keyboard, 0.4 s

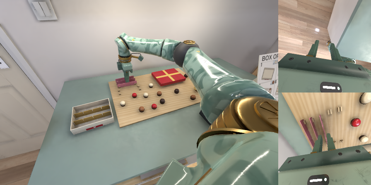R -76 377 545, -2 100 0, 33 1 -94, 16. L -443 340 60, 0 100 0, 94 -1 34, 38. Base. Head -46 42. Camera 1239, 0 67 75, 100 0 0

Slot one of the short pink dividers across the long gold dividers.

R> a1 f21
